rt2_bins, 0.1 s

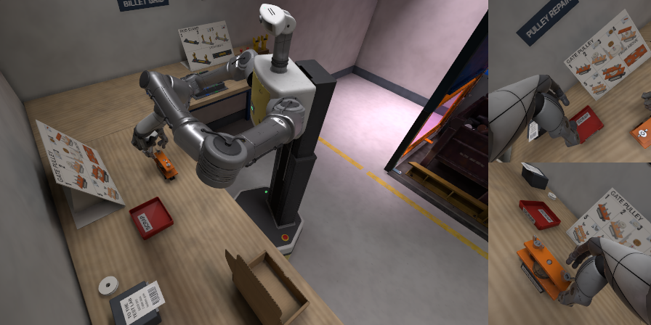R 586 -60 99, 0 -1 -100, 75 66 0, 60, tips 12 13 134, 25 89 135, 6 89 135, -11 43 71. L 571 159 317, 0 0 -100, -96 -26 0, 22, tips 15 -24 122, 17 -77 124, 7 -47 80, -11 -43 72. Base. Camera 460 879 938, -22 -66 -72, -96 27 4

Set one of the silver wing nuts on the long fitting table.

0 128 128 128 128 128 128 128 128 131 128 128 125 128 128 125 128 128 128 128 128 128 128 128 128 128 201 128 128 128 128 128 128 128 128 128 128 128 128 128 128 128
